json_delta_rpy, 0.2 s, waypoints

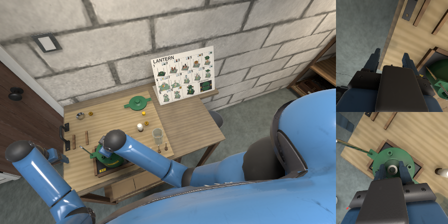R 438 150 136, 36 36 -86, 70 -71 0, 39. L 460 393 93, 8 4 -100, 17 -99 -2, 64. Base. Camera 97 -25 815, 52 -20 -83, -36 -93 0

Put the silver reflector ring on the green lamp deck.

{"right": {"position": {"x": -0.2, "y": -0.8, "z": 1.7}}, "left": {"position": {"x": 2.0, "y": -0.6, "z": 1.7}}, "base": {"forward": 0.0, "left": 0.1, "turn_left": 0.0}}
